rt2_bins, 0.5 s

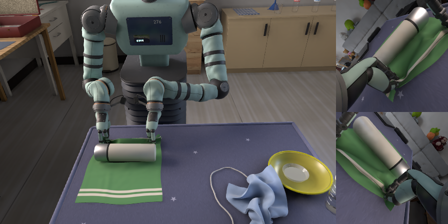R 466 -158 684, 1 0 -100, 100 1 1, 0, tips 12 27 104, 17 37 104, 3 42 103. L 464 18 685, 1 0 -100, -100 0 -1, 0, tips 10 -29 103, 18 -37 104, 3 -43 102. Base. Camera 1252 126 1317, -84 -5 -54, -4 100 -3

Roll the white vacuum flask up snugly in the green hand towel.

0 134 127 141 128 128 128 255 128 128 128 128 128 128 128 127 128 135 129 141 128 128 128 255 128 127 128 128 128 128 128 129 128 128 128 128
